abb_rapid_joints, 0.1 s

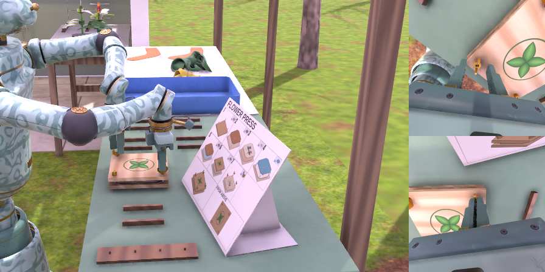R joints 97 31 -86 82 119 -109 -105, 585 -167 68, 1 1 -100, 20 -98 -1, 3. L joints 113 8 -107 99 124 -87 145, 443 -22 70, -1 0 -100, 51 -86 0, 39. Torso joints 230. Base. Camera 563 -1607 735, 10 93 -37, 100 -10 2
T_ROB_R: MoveAbsJ [96.6,30.7,-85.9,82.5,119.2,-108.6,-105.1], vmax, fine, tool0;
T_ROB_R: g_MoveTo 2.8;
T_ROB_L: MoveAbsJ [113.5,7.6,-106.9,99.1,124.0,-87.0,144.8], vmax, fine, tool0;
T_ROB_L: g_MoveTo 39.3;
Set_torso [229.8];
Set_base [0.0,0.0,0.0];

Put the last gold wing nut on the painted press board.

T_ROB_R: MoveAbsJ [100.1,30.6,-91.8,82.3,120.1,-103.8,-77.1], vmax, fine, tool0;
T_ROB_R: g_MoveTo 0.0;
T_ROB_L: MoveAbsJ [113.4,7.6,-106.8,98.9,124.1,-87.0,144.7], vmax, fine, tool0;
Set_base [0.1,0.0,0.0];
